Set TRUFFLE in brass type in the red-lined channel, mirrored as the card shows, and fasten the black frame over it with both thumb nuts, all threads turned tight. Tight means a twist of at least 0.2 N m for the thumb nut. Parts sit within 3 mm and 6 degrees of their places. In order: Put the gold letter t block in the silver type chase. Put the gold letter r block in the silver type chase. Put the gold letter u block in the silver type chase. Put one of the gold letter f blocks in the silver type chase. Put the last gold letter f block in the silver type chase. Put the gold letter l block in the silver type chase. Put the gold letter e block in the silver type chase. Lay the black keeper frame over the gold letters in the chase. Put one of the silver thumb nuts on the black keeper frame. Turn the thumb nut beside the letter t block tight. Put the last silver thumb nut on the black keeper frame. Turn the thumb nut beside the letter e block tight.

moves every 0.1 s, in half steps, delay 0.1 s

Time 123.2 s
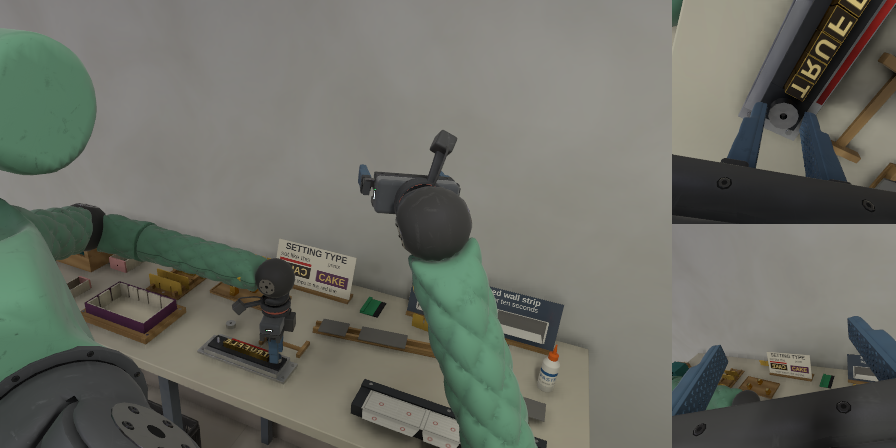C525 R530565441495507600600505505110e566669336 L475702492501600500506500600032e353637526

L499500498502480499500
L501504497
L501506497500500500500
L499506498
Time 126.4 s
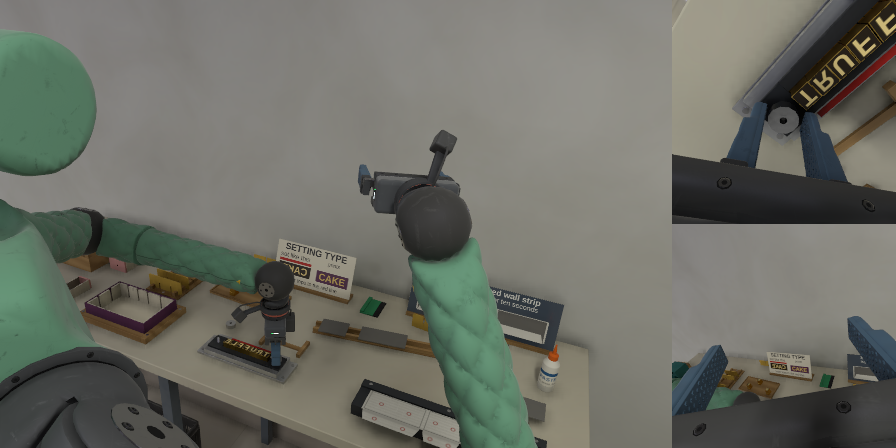C525 R530565441495507600600505505110e566669336 L475704492501600500488500599032e353639525

hold
hold
hold
L499496498502504499500
L499496498502524499500
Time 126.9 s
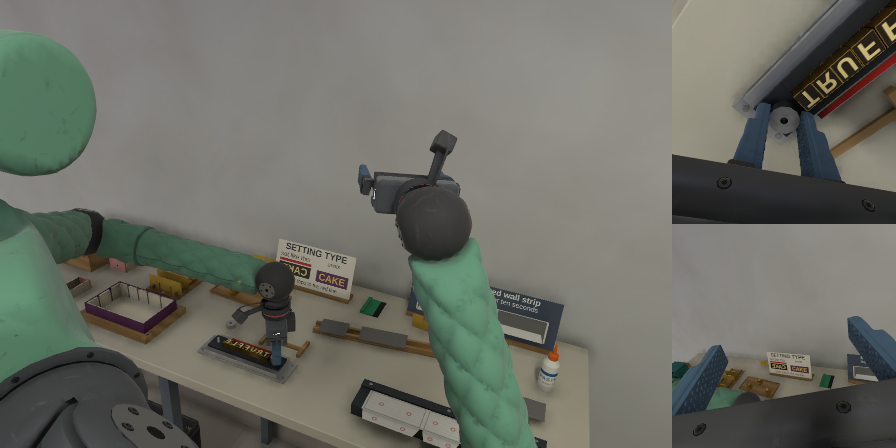C525 R530565441495507600600505505110e566669336 L475704492501600500486501599026e353639525

L499496498501548502500
L499496498501558502500
L499496498502560499500
L499496498502560499500
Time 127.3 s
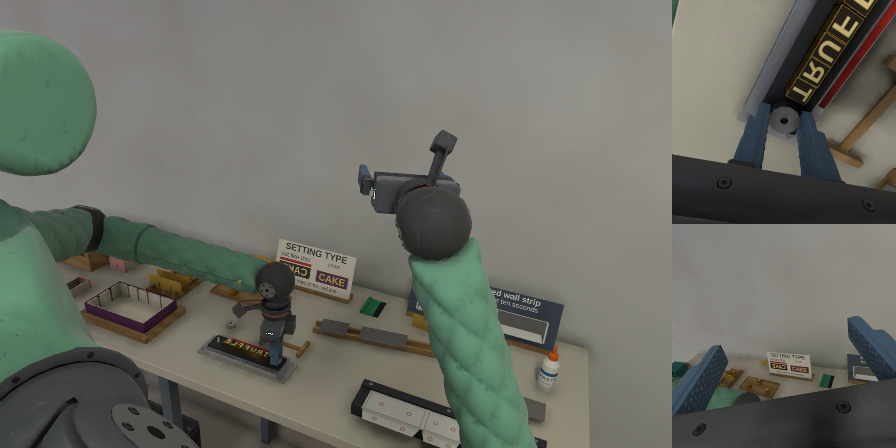C525 R530565441495507600600505505110e566669336 L475704492501600500520500598026e354638525

L499496498500560500500e514484507
L501496497500558500500
L501496497502558499500
L499496498502560499500
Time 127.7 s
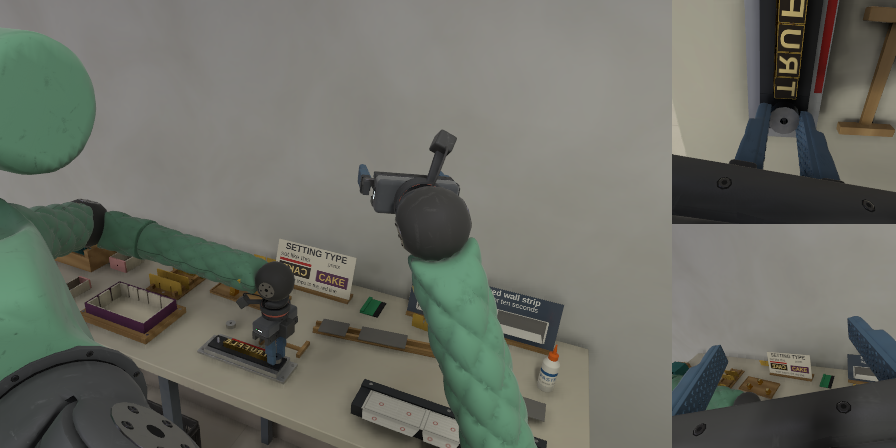C525 R530565441495507600600505505110e566669336 L475704492501600500560500580024e354634527

L499496498500482500500
hold
hold
hold
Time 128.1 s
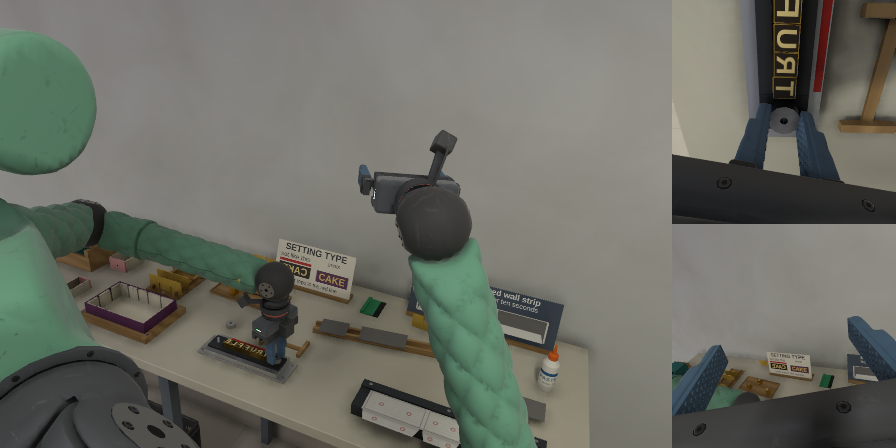C525 R530565441495507600600505505110e566669336 L475704492501600500559500581024e354634527

hold
L501498497500512500500
L501498497501522502500
L501498497501518502500
hold
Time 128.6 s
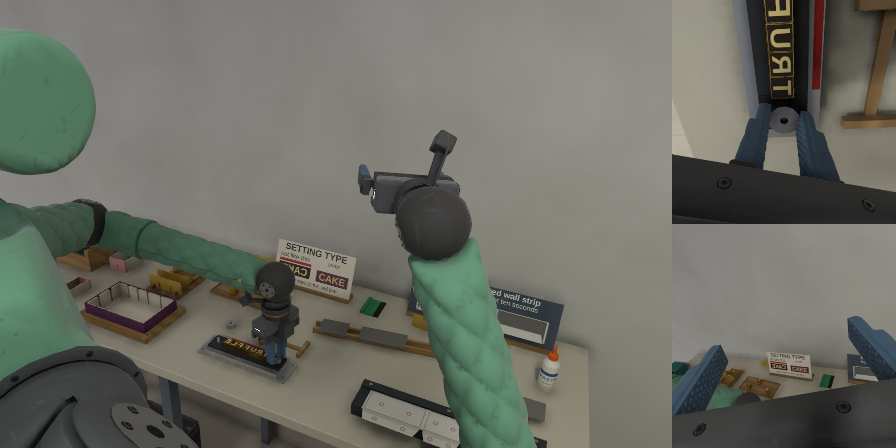C525 R530565441495507600600505505110e566669336 L475704492500600500565500576024e355634527

hold
L499498498500502500510
L499498498500502500508
hold
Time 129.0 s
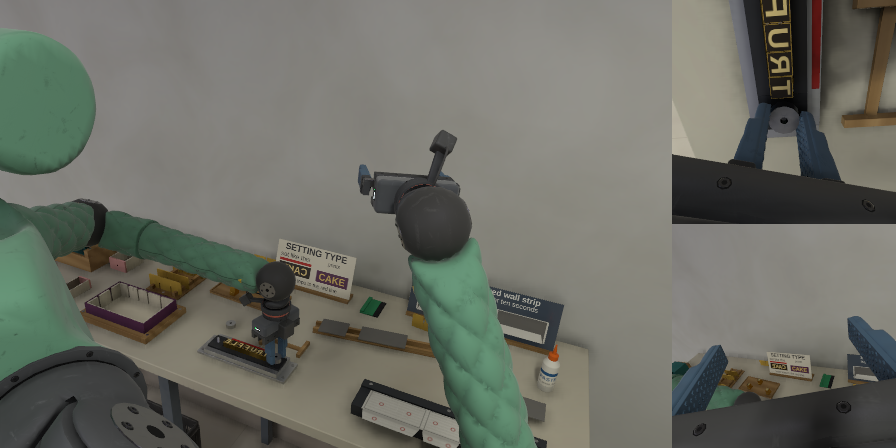C525 R530565441495507600600505505110e566669336 L475704492500600499566501575034e355634527

hold
L500492496
L500476496500498500500
L498460501500492500510
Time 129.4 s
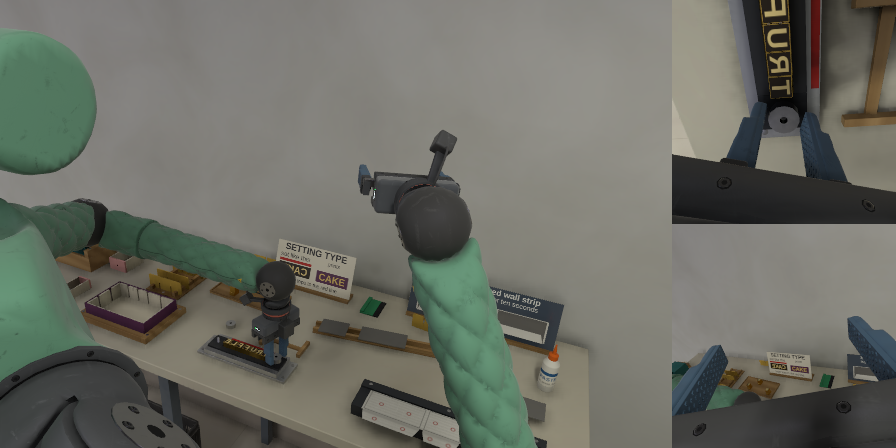C525 R530565441495507600600505505110e566669336 L475703492500600499566501575032e355634527

L487456512502474499500
L478462524502454499500
L470472532503442497500
L467478535505434496500e462484496
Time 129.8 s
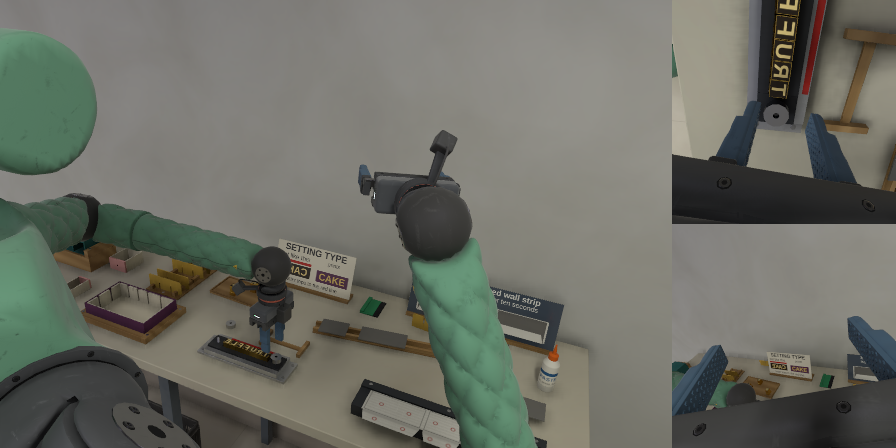C525 R530565441495507600600505505110e566669336 L472695496501600500546500589042e351631527

L466484538504430494500e461484494
L468486539504430494500e460490493
L468490537504432494500e462490492
L467492535503434492500
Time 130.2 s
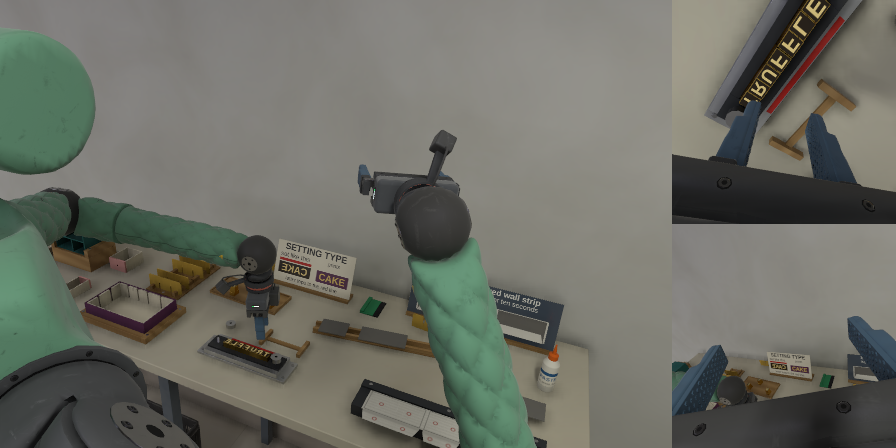C525 R530565441495507600600505505110e566669335 L465693505504600504496496600042e340627526

L468494537501432493500
L465496536500432496500
L466496538498430496500
L467498535497432497500
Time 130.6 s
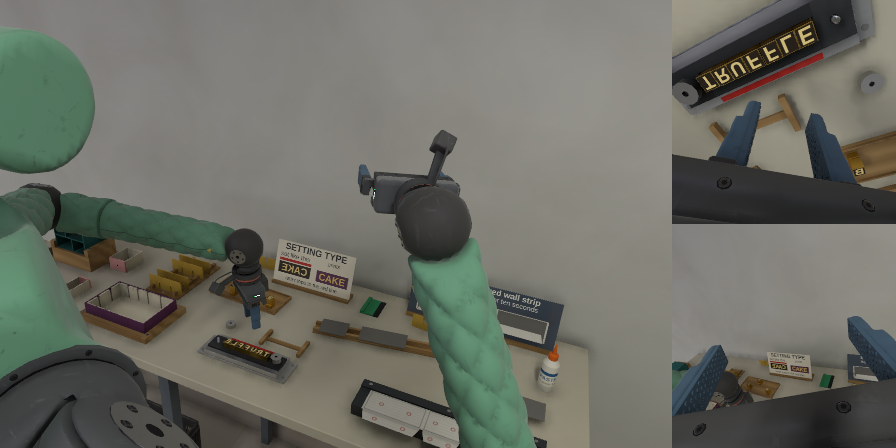C525 R530565441495507600600505505110e566669335 L457692513505600507447496585042e331624524

L465500536495432498500
L465502532493432499500
L464504534492430501500
L464506534493432503500e486490497
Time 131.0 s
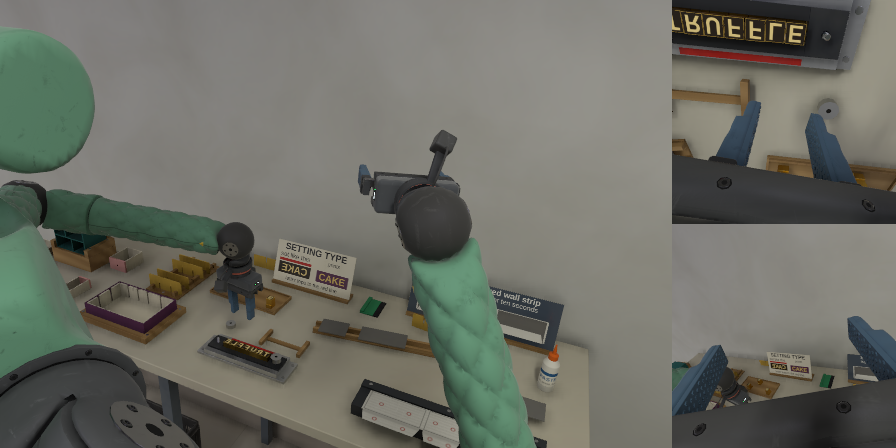C525 R530565441495507600600505505110e566669335 L450693521503600504412501547042e323621521

L466508533494436502500
L468510533494438502500
L474516526496446502500
L478518520498456501500
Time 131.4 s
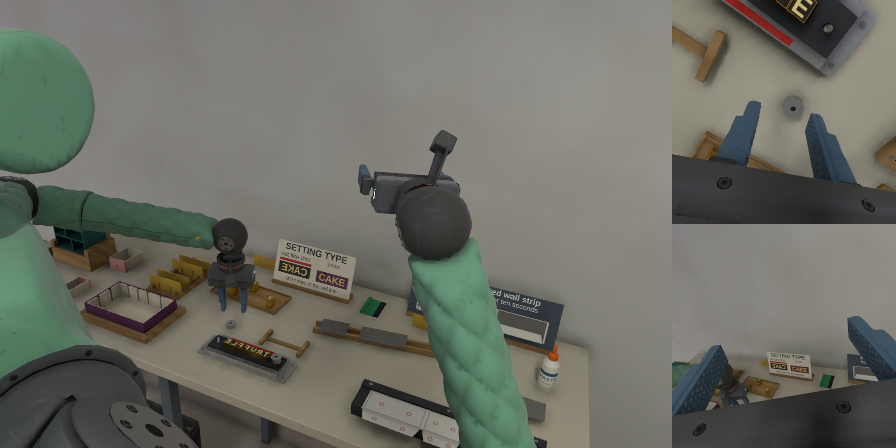C525 R530565441495507600600505505110e566670335 L443696529500600500400500501042e319618520

L484518513500470500500
L490518506500482500500
L496510502500492500500
hold
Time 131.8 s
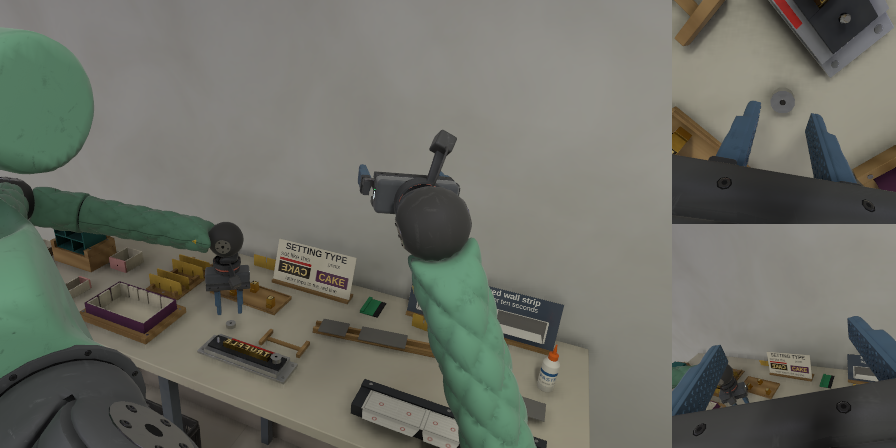C525 R530565441495507600600505505110e566670335 L440700532500600499402500481042e317619519

hold
hold
L499504498502498499500
L499512498502494499500
L501518497500488500500
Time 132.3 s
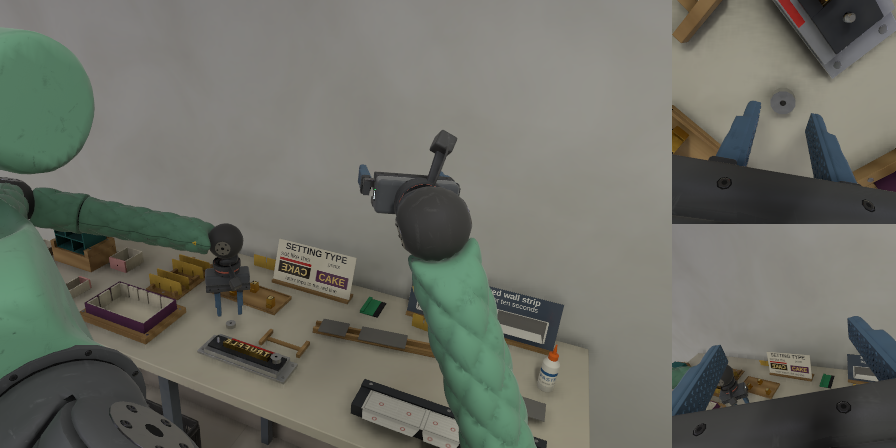C525 R530565441495507600600505505110e566670335 L440702532500600500402500478042e317619518

L501522497500484500500
L501526497500488500500
L502524499
L502518499
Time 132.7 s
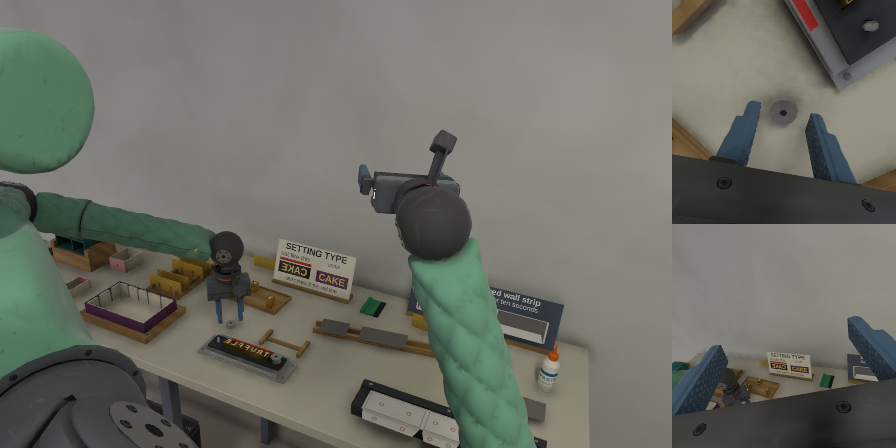C525 R530565441495507600600505505110e566670335 L440707532500600500404500470042e317621518

L499510498
L498504496
hold
hold
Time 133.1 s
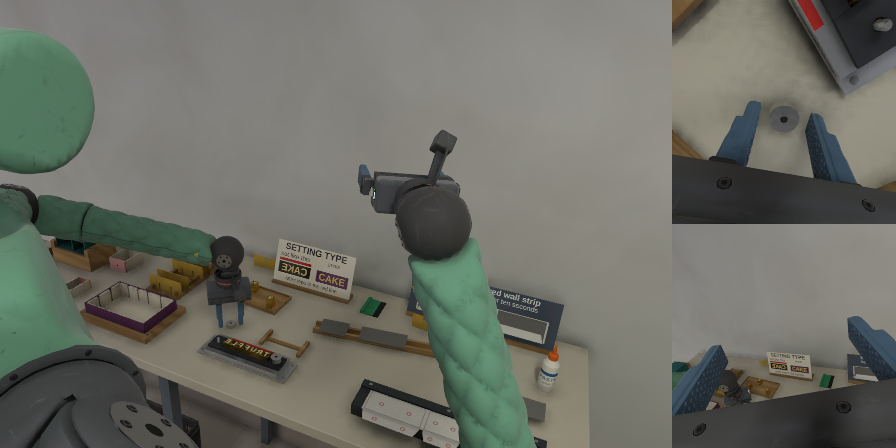C525 R530565441495507600600505505110e566670335 L440710532500600500404500470042e318623518

L501496497500500500460
L501496497501500502460
L499496498503500501460
L499496498502500499467
hold
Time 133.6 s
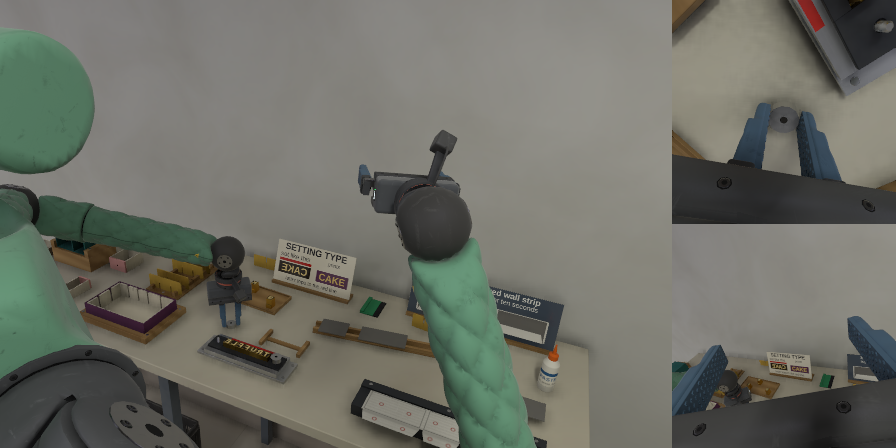C525 R530565441495507600600505505110e566670335 L440710532500600501404500471026e318623518

hold
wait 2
L501482497
L501464497
L498444496
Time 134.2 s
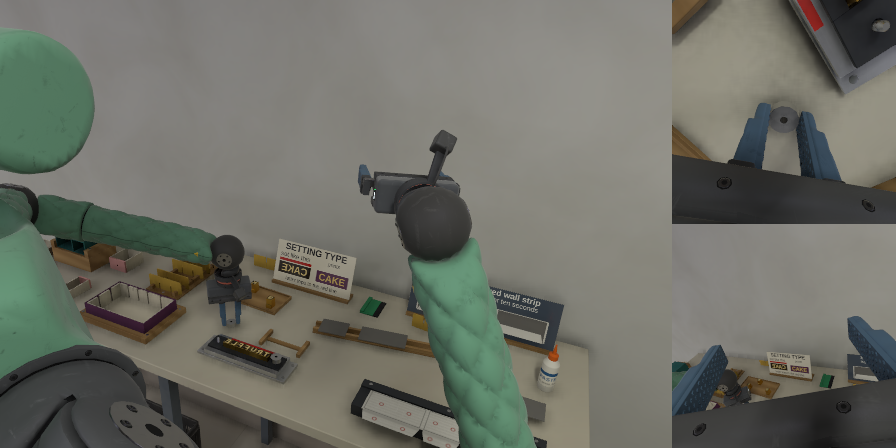C525 R530565441495507600600505505110e566670335 L440708532500600501404500471025e318623518

L498432490500494500500
L500432470500476500500
L500444448500456500500
L499464435500446500500e503496503
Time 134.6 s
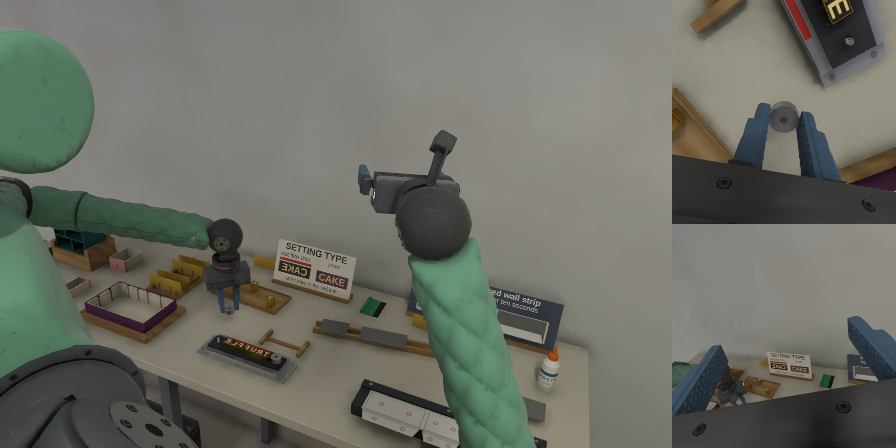C525 R530565441495507600600505505110e566670335 L440695528500600501409501459026e316618518

L501484435500444500500
L500498437498444501500
L499508440497448499500
L501514450499458498500
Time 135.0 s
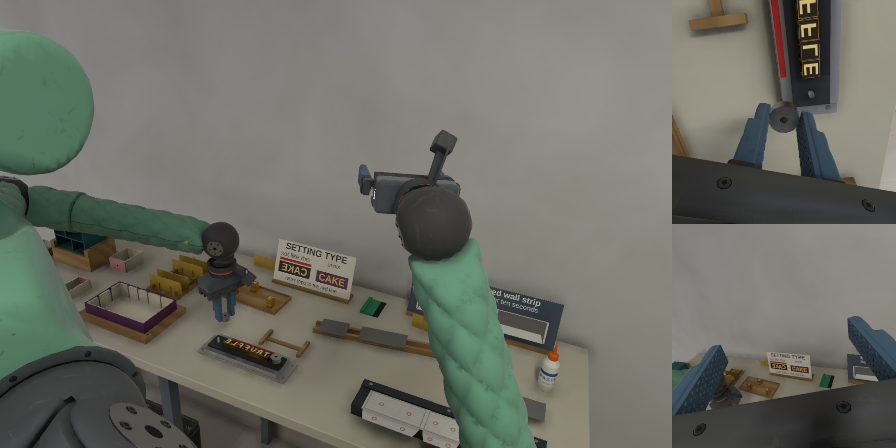C525 R530565441495507600600505505110e566670335 L440693513500600500437500422026e315618518

L500518459500466500500
L499518472500480500500
L499518483500488500500
L500510494
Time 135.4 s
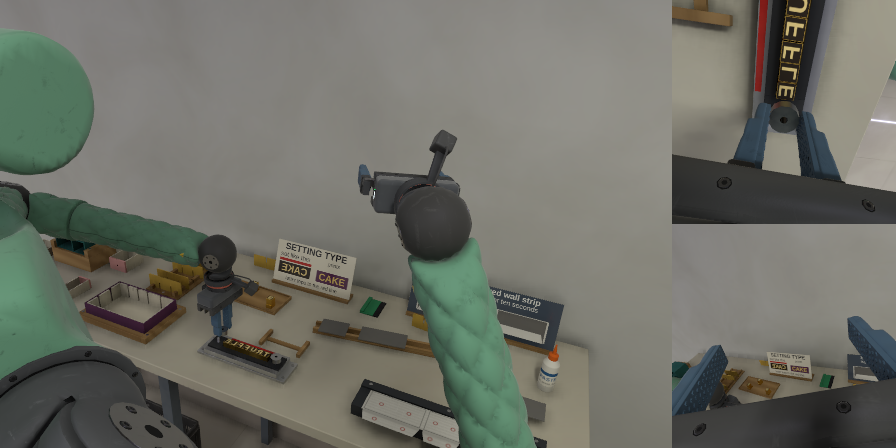C525 R530565441495507600600505505110e566670335 L440697507500600500451500413025e316621518

hold
hold
hold
L496498500
L491500504
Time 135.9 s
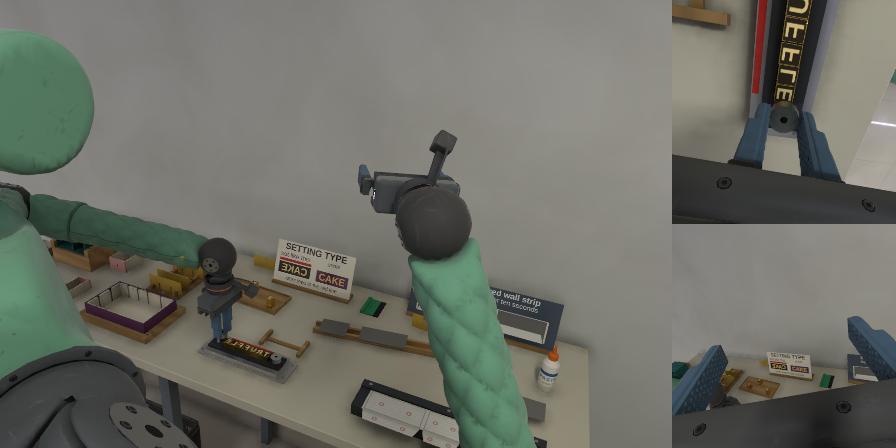C525 R530565441495507600600505505110e566670335 L440698507500600500453500412025e316622517

L487500505
L487500505
L489502505
L492504501
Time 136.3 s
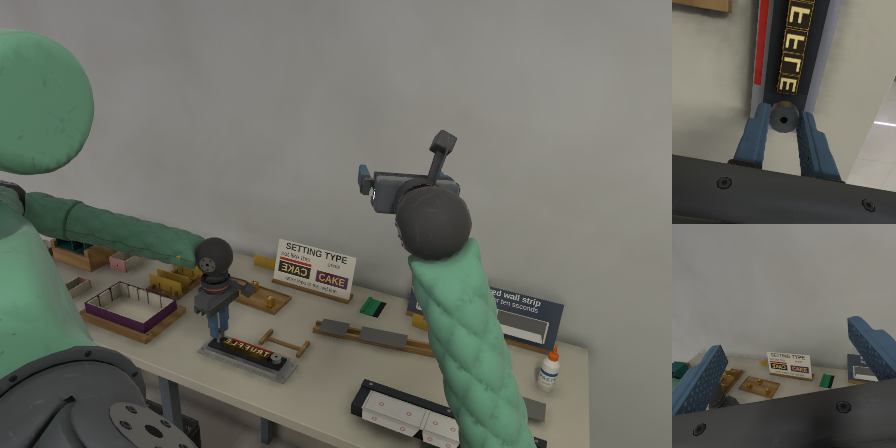C525 R530565441495507600600505505110e566670335 L437699509500600500452500412025e314620517

L496504500
L499504498
L501506497
L501506497
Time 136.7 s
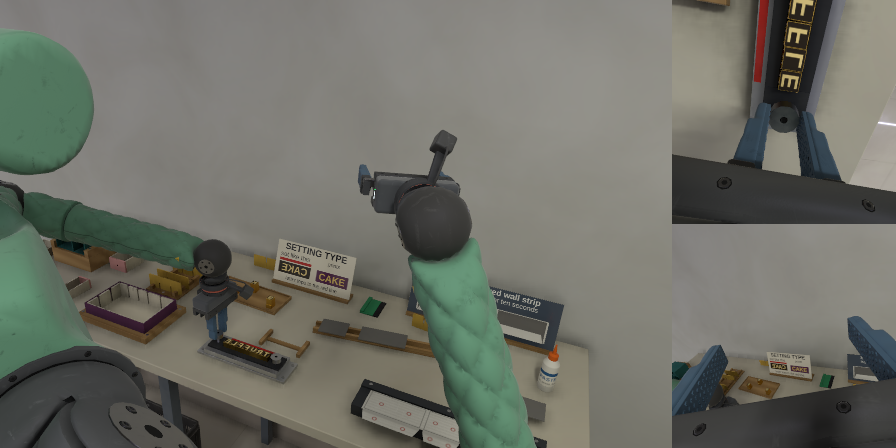C525 R530565441495507600600505505110e566670335 L437701509500600500452500412025e313620516

L501506497
L499504498500500500500
L499502498
hold
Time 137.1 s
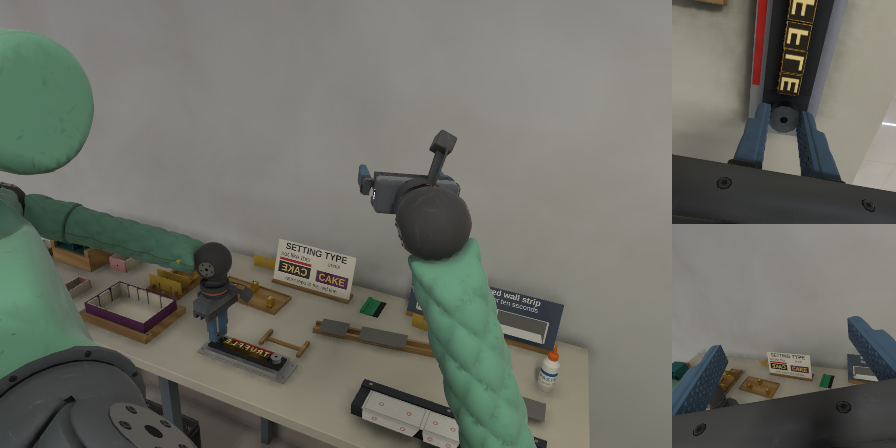C525 R530565441495507600600505505110e566670335 L437702509500600500452500412025e313621516

hold
L499498498500546500500
L499498498500592500500
L499498498501610502500
